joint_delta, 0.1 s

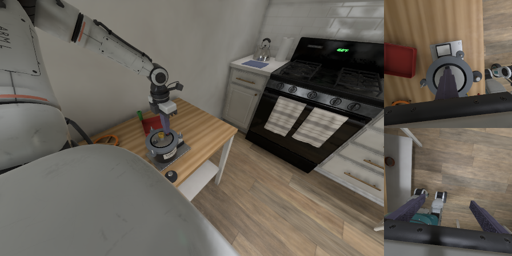R joints 139 52 -103 121 -51 97 -111, 310 -205 355, 0 0 -100, 0 -100 0, 128. L joints -15 129 -14 113 120 -50 12, 356 453 154, 1 2 -100, -1 -100 -2, 0. Torso joints 367. Base. Head 45 42. Camera 126 56 564, 53 53 -67, 71 -71 0

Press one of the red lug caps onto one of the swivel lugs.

R499494500493501501499500 L485491502496497508500500 T498 B500500500
